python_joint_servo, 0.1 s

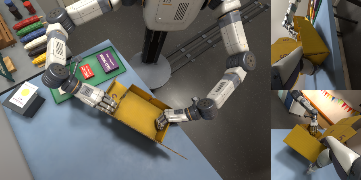R joints 57 67 -47 88 120 -70 -57, 551 -326 919, 10 25 -96, 36 89 27, 96, tips 15 -10 124, 21 101 126, 4 103 126, -13 105 122, -28 103 103. L joints 65 23 -70 73 106 -44 -94, 648 -45 822, 53 -37 -76, 38 91 -18, 6, tips 14 -36 124, 21 -57 124, 4 -58 125, -13 -58 122, -27 -60 109. Torso joints 587. Base. Camera 735 -216 1537, -36 5 -93, 1 100 5
right.servo_j([0.990, 1.175, -0.819, 1.530, 2.098, -1.214, -1.002])
right.gripper.move(0.096)
right.move_thumb(0.015, -0.010, 0.124)
right.move_index(0.021, 0.101, 0.126)
right.move_middle(0.004, 0.103, 0.126)
right.move_ring(-0.013, 0.105, 0.122)
right.move_little(-0.028, 0.103, 0.103)
left.servo_j([1.135, 0.394, -1.227, 1.279, 1.843, -0.763, -1.643])
left.gripper.move(0.006)
left.move_thumb(0.014, -0.036, 0.124)
left.move_index(0.021, -0.057, 0.124)
left.move_middle(0.004, -0.058, 0.125)
left.move_ring(-0.013, -0.058, 0.122)
left.move_little(-0.027, -0.060, 0.109)
torso.move(0.587)
base.move(0.000, 0.000, 0.000)

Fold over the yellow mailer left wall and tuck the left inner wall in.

right.servo_j([0.993, 1.168, -0.821, 1.522, 2.095, -1.218, -1.002])
right.move_index(0.021, 0.104, 0.125)
right.move_middle(0.004, 0.103, 0.125)
right.move_little(-0.028, 0.102, 0.104)
left.servo_j([1.109, 0.391, -1.231, 1.271, 1.829, -0.739, -1.664])
left.gripper.move(0.001)
left.move_thumb(0.014, -0.046, 0.120)
left.move_index(0.021, -0.053, 0.123)
left.move_middle(0.004, -0.058, 0.124)
left.move_ring(-0.013, -0.057, 0.121)
